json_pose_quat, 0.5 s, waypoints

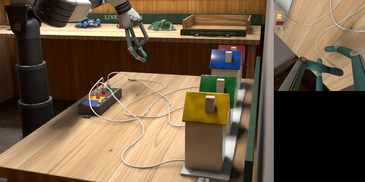R 480 60 135, 35 25 -90, -93 1 -36, 52, tips 0 53 154, 19 11 199, -19 11 199. Base. Camera 773 -1352 446, -22 93 -30, 97 22 -3
{"arm": {"position": [0.480, 0.060, 0.135], "rotation": [0.217, -0.703, 0.676, -0.038], "gripper": 0.052, "thumb": [0.000, 0.053, 0.154], "index": [0.019, 0.011, 0.199], "middle": [-0.019, 0.011, 0.199]}, "base": [0.000, 0.000, 0.000]}

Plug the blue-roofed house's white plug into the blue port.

{"arm": {"position": [0.430, 0.149, 0.103], "rotation": [-0.036, -0.716, 0.686, 0.126], "thumb": [0.000, 0.053, 0.155]}}
